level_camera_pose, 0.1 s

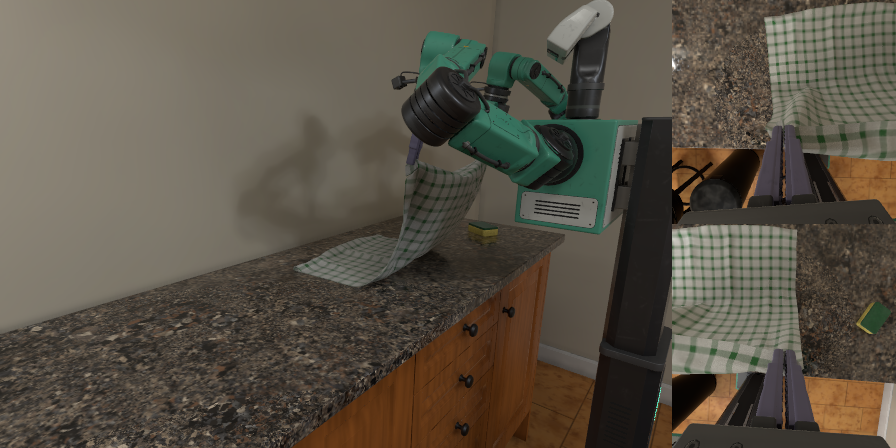R 406 83 1213, -17 97 15, 67 0 75, 2. L 171 84 950, -18 98 13, 59 0 81, 2. Camera 405, 0 24 97, 100 0 0
R602521553483597515567500575002 L543521487482598513559500581002

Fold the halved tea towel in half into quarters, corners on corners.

R599523555484598515567500574002 L541524490482598513559500581003
